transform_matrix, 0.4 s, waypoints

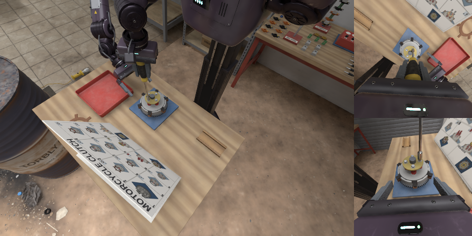R 337 -178 936, 0 84 -54, 100 -1 0, 110. L 367 -90 1110, -1 -1 -100, 55 -84 0, 29. Base. Camera 611 255 1539, -38 -28 -88, -65 76 4
right matrix: 0.005 1.000 0.005 0.337 0.541 -0.007 0.841 -0.178 0.841 -0.002 -0.541 0.936; gripper: 0.110
left matrix: 0.835 0.550 -0.010 0.367 0.550 -0.835 -0.012 -0.090 -0.015 0.004 -1.000 1.110; gripper: 0.029
base: 0.000 0.000 0.000

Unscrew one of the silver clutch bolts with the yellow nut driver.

right matrix: 0.006 1.000 0.005 0.337 0.540 -0.007 0.841 -0.178 0.841 -0.002 -0.540 0.936
left matrix: 0.984 0.175 -0.010 0.367 0.175 -0.984 -0.011 -0.091 -0.012 0.009 -1.000 1.108; gripper: 0.000
